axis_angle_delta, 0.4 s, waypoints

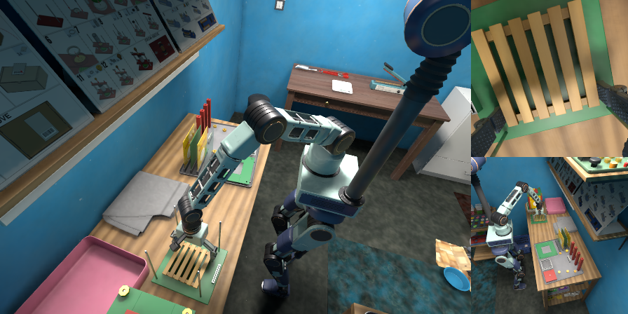R 422 385 12, -1 2 -100, 100 -7 -2, 138. Base. Camera 209 768 928, 16 -71 -68, -96 -28 7

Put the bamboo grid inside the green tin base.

position: -0.4 0.0 0.0; rotation: 0.06 1.00 0.00 3.2
